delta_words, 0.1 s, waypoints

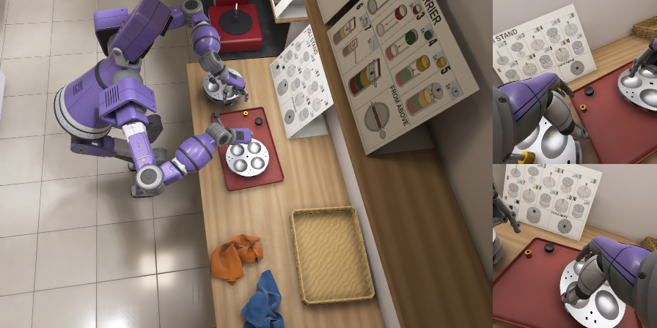R 75 1457 830, -4 94 34, 99 0 13, 52, tips 15 1 124, 15 92 126, 7 44 74, -10 40 66. L 54 1438 1006, 3 96 -27, -99 0 -12, 52, tips 15 -1 124, 15 -92 125, 6 -44 74, -10 -40 66. Base. Camera 1551, 6 90 44, 100 -7 0

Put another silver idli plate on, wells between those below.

R right 10 down 10 near 50 tipaway 0 close 1t500500500i500500500m500500500r500500500 L right 20 down 10 near 40 cw 2 close 1t500500500i500501500m500500500r500500500
